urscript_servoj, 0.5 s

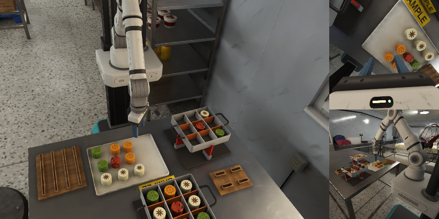R joints 7 34 104 1 41 -58, 585 -67 140, 0 1 -100, 77 -64 0, 58. Torso joints 539. Base. Camera 1299 -291 933, -67 32 -67, 36 93 8
servoj([0.1297, 0.6012, 1.8229, 0.0139, 0.7169, -1.0176])
rq_move(120)
set_torso([0.539])
set_base([0.000, 0.000, 0.0000])

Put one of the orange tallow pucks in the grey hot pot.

servoj([0.2149, 0.7097, 1.8504, 0.0017, 0.5829, -1.1009])
set_base([0.000, 0.000, 0.0001])
